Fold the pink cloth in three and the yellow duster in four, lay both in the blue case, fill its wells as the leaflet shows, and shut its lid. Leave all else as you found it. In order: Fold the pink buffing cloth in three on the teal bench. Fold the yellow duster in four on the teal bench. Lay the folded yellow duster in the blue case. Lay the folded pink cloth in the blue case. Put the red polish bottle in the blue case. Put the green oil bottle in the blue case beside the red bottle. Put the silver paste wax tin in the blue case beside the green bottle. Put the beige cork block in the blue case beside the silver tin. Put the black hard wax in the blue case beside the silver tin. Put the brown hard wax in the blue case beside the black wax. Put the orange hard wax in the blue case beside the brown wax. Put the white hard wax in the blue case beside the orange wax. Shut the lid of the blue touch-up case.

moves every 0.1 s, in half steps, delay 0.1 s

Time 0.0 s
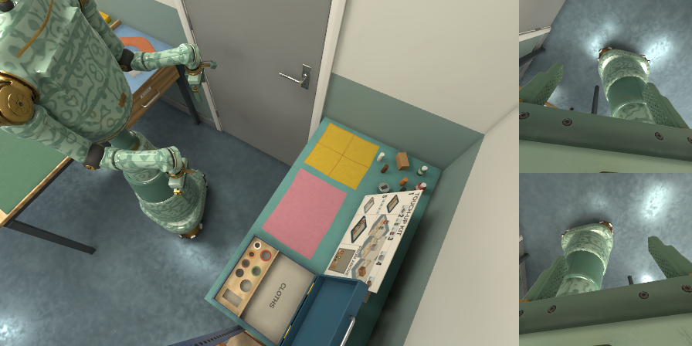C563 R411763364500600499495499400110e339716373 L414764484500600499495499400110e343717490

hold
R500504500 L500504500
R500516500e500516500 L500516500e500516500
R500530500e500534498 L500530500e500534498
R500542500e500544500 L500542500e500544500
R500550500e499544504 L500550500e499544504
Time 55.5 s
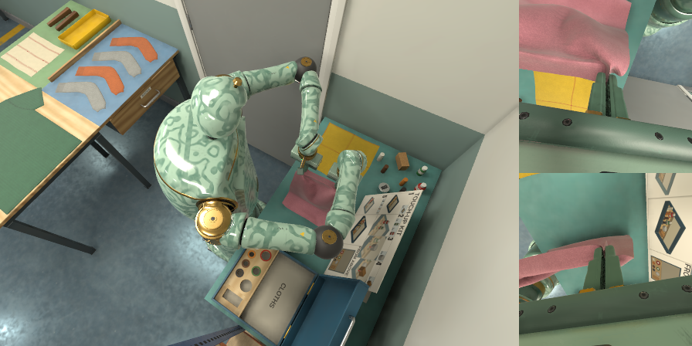C563 R561767359500600500584500445003e532704293 L528767381501600500417500555003e528703453

R500460500e492458502 L500460500e492450500
R500456498e492456502 L498456500e494448499
R500456500e495456503 L500456500e494448499
R500462500e495462503 L500462500e494454499
R500462500e495462503 L500462500e494454499
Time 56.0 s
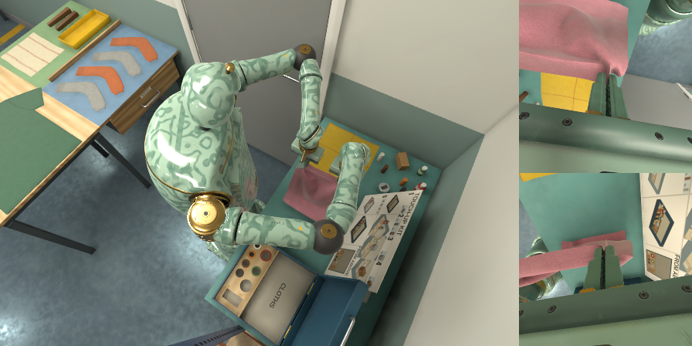C563 R561756359501600500584499445003e530693294 L528756381501600500417500555003e526689453

R498460500e495460503 L498460500e496452499
R498464500e495464503 L498462498e496456499
R498464500e495462503 L500462498e495454497
R500466500e495462503 L500466500e495454497
R500476500e497472503 L498476500e498464498
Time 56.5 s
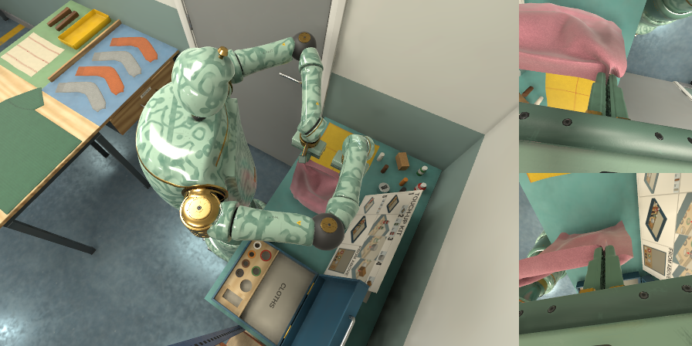C563 R561745359501600500584499445003e529682295 L528745381500600500417500555003e524676452

R500488500500500502500 L498488500e499478496
Le500490498
hold
R498498500
hold
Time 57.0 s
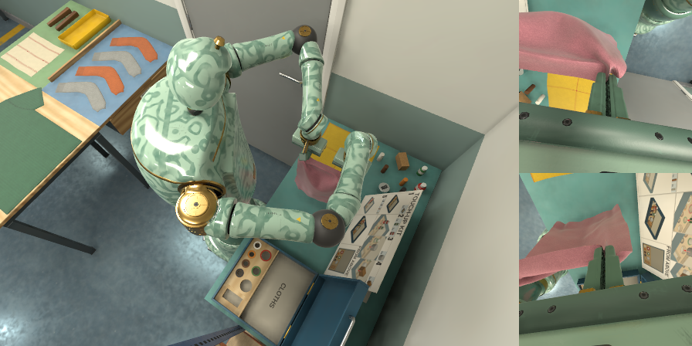C563 R562742359500600500584500445003e528678296 L528742381501600500417500555003e524671452

hold
hold
L500500500
hold
hold
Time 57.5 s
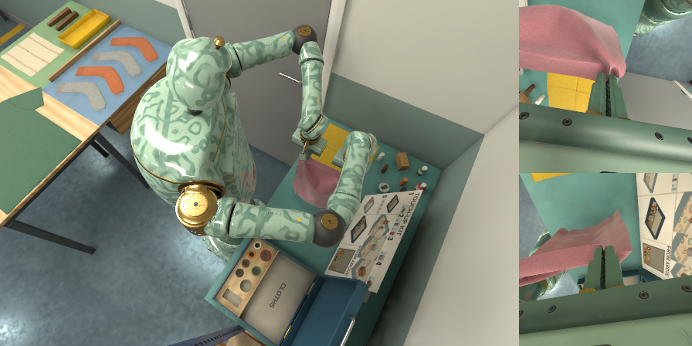C563 R561743359500600500584500445003e528678296 L528743381501600500417500555003e524671452

hold
R494488493505512495500 L503488505505510497500
R489478488510524491500 L507478513509520494500
R486474485512526489500 L509474514512524491500
R486474485512526489500 L511476514512526491500
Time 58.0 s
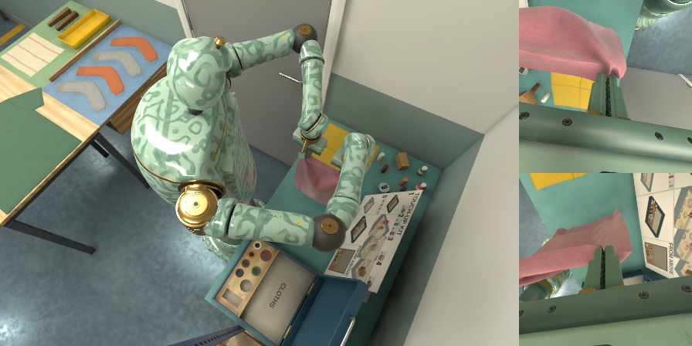C563 R560740358503600504579500438003e528677291 L529740382503600503421500561003e524669451

R487476487512526489500 L511476512512526489500
R487476489512524489500 L513476511512526489500
R487476489510524490500 L513476511511526487500
R485476487510526490500 L514476509509526488500
R485476489509526488500 L514476507508524488500
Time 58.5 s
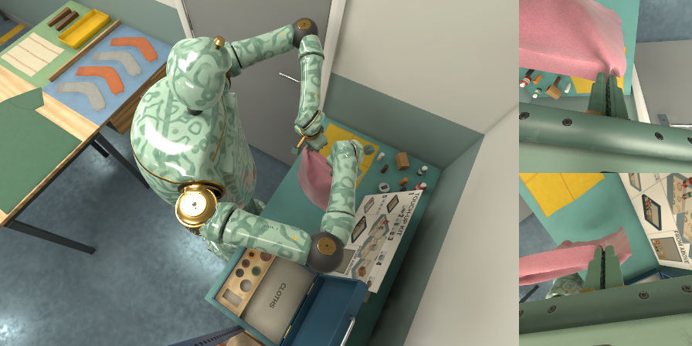C563 R557734355517598512561500421003e524673280 L533734386516598512438500579003e524663450

R485476489508526488500 L514476507509524488500
R485484489508526488500 L516484507509526486500
R485494489507524486500 L518494506507526486500
R485500489505526487500 L517498504505526487500
R484498491505526487500 L517498502505526485500
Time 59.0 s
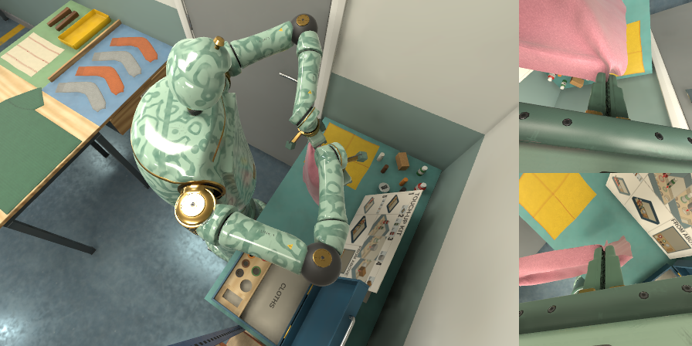C563 R553729351532594514540500409003e522669273 L537730388531594514459500591003e523661451

R484498491503526487500 L517498502505526485500
R483498489503526485500 L516496500505524485500
R484498491503526485500 L516496498504524483500
R484496491503526485500 L516498498502526483500
R482498492501526485500 L518498498501526485500
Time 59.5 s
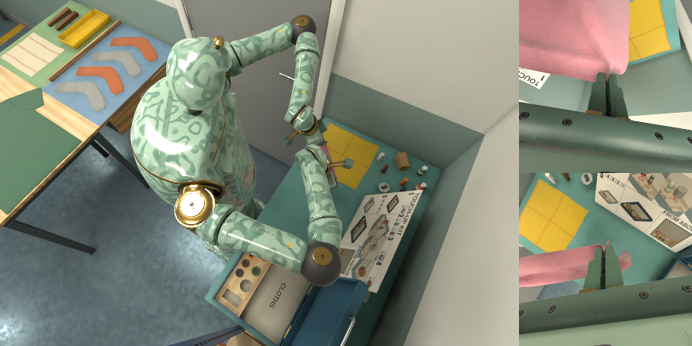C563 R549729349548587508517500401003e522666274 L542729388547588509482500598003e523664454

R484498493501524485500 L516498496501524485500
R491498496500514492500 L510498498502514489500
R496498499500506498500
hold
R500500498
